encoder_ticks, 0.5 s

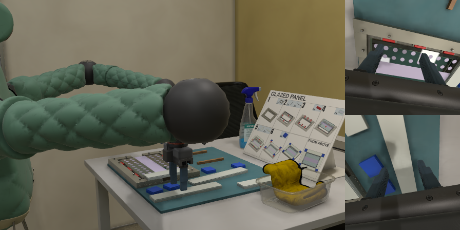R joints 102 45 -107 126 -89 78 -109, 607 -125 49, 0 0 -100, 14 -99 0, 56. L joints 102 52 -103 118 95 -84 -108, 677 212 93, 0 0 -100, 12 -99 0, 70. Torso joints 491. Camera 234 -1225 476, 31 94 -18, 95 -32 -3
3207,2559,831,3480,1041,2937,813,56,3212,2640,878,3394,3125,1098,822,70,491

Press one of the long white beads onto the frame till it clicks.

3201,2554,830,3466,1036,2934,806,53,3212,2640,878,3395,3125,1098,822,70,491
